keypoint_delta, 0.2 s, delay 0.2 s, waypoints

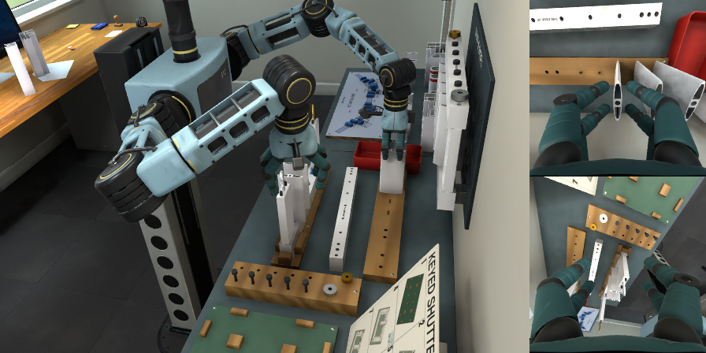R 6 516 748, -1 99 17, -100 0 -7, 69, tips 19 -43 131, 19 43 131, -19 43 131, -19 -43 131. L 276 688 1092, 0 100 0, 29 0 96, 21, tips 19 19 131, 19 -19 131, -19 -19 131, -19 19 131. Base. Camera 834, -6 56 83, 99 10 0

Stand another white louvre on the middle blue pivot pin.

R501500500504500500495499501t500499499i500500500m500500500r500500499 L500500499496499484505500516t500491500i500508500m500507500r500493500 B500500500
